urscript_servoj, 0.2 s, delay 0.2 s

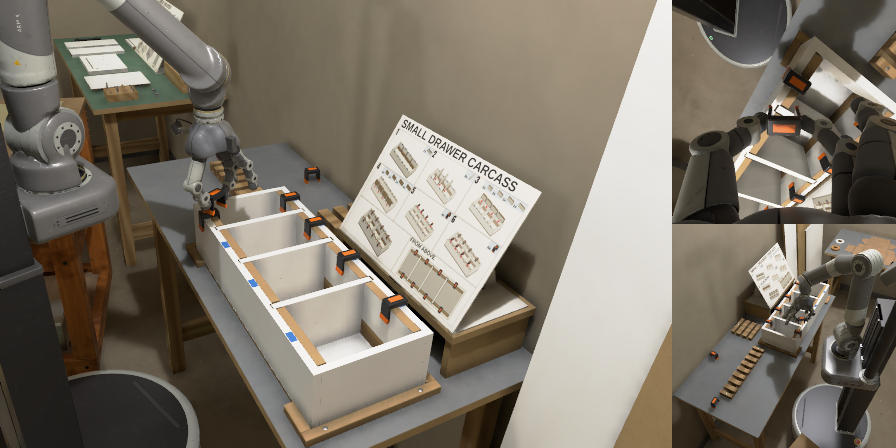R joints -18 -5 -61 136 -18 53 -66, 304 -232 214, 2 1 -100, 98 21 2, 37, tips 0 -31 175, 30 95 176, 0 29 177, -30 95 176. Torso joints 763. Base. Camera -378 -1221 835, 64 58 -50, 69 -72 5
servoj([-0.3216, -0.0837, -1.0675, 2.3806, -0.3200, 0.9228, -1.1508])
rq_move(193)
set_thumb([0.000, -0.031, 0.175])
set_index([0.030, 0.095, 0.176])
set_middle([0.000, 0.029, 0.177])
set_ring([-0.030, 0.095, 0.176])
set_torso([0.763])
set_base([0.000, 0.000, 0.0000])

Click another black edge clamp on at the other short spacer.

servoj([-0.2247, 0.0957, -1.1527, 2.3335, -0.0886, 0.8858, -1.1784])
rq_move(218)
set_thumb([0.000, -0.003, 0.165])
set_middle([0.000, -0.013, 0.158])
set_base([0.000, 0.000, -0.0002])
